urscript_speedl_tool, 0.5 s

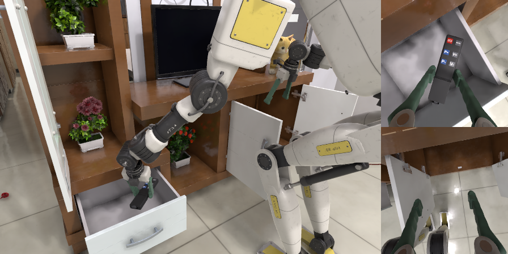R 434 374 1115, -13 97 22, 84 0 54, 124. L -197 671 765, 5 95 30, 99 -1 -16, 49. Camera 980, 0 43 90, 100 0 0

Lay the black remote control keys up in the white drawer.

speedl(in_tool([-0.024, 0.000, 0.088, 0.00, 0.00, 0.00]), a=5) # right
rq_move(0) # right
speedl(in_tool([-0.029, 0.000, 0.087, 0.00, -0.01, 0.00]), a=5) # left
rq_move(173) # left
